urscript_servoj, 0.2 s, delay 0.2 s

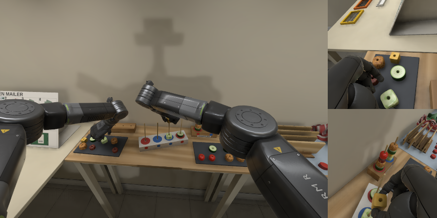R joints 97 -12 -94 55 -121 103 -42, 583 69 167, 32 13 -94, 36 -93 0, 11, tips 16 28 124, 15 65 125, 7 44 67, -10 41 60, -21 40 54. L joints 101 40 -122 76 76 -98 170, 525 431 58, 27 21 -94, 63 -78 0, 34, tips 15 -13 124, 15 -80 125, 6 -43 74, -10 -40 66, -21 -39 59. Torso joints 333. Base. Camera 90 17 546, 83 13 -54, 16 -99 0
servoj([1.6977, -0.2084, -1.6376, 0.9576, -2.1167, 1.7946, -0.7388]) # right
rq_move(225) # right
set_thumb([0.016, 0.028, 0.124]) # right
set_index([0.015, 0.065, 0.125]) # right
set_middle([0.007, 0.044, 0.067]) # right
set_ring([-0.010, 0.041, 0.060]) # right
set_little([-0.021, 0.040, 0.054]) # right
servoj([1.7645, 0.7058, -2.1330, 1.3266, 1.3343, -1.7138, 2.9689]) # left
rq_move(166) # left
set_thumb([0.015, -0.013, 0.124]) # left
set_index([0.015, -0.080, 0.125]) # left
set_middle([0.006, -0.043, 0.074]) # left
set_ring([-0.010, -0.040, 0.066]) # left
set_little([-0.021, -0.039, 0.059]) # left
set_torso([0.333])
set_base([0.000, 0.000, 0.0000])

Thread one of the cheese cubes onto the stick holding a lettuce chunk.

servoj([1.5892, -0.2172, -1.7100, 0.9369, -2.1638, 1.7087, -0.6837]) # right
rq_move(255) # right
set_thumb([0.016, 0.033, 0.123]) # right
set_index([0.015, 0.061, 0.124]) # right
set_ring([-0.010, 0.042, 0.059]) # right
set_little([-0.021, 0.041, 0.054]) # right
servoj([1.7643, 0.7056, -2.1330, 1.3257, 1.3343, -1.7134, 2.9683]) # left
rq_move(165) # left
set_base([0.000, 0.000, -0.0002])
